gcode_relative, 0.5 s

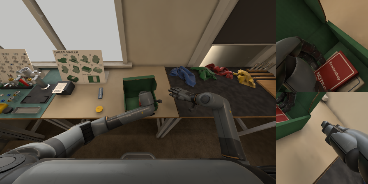R 472 -283 912, 10 3 -99, 90 42 10, 28, tips 58 103 74, 33 143 97, 6 152 102, -22 144 97. L 517 -56 848, -1 1 -100, -100 -4 1, 54, tips 17 -10 123, 27 -80 124, 6 -80 124, -15 -78 121. Base. Head 0 52. Camera 126 0 1468, 61 0 -79, 0 -100 0

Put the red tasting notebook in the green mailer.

T2 G91 G1 X0.1 Y-0.2 Z-14.5 A0.0 B0.0 C0.0 S39.0
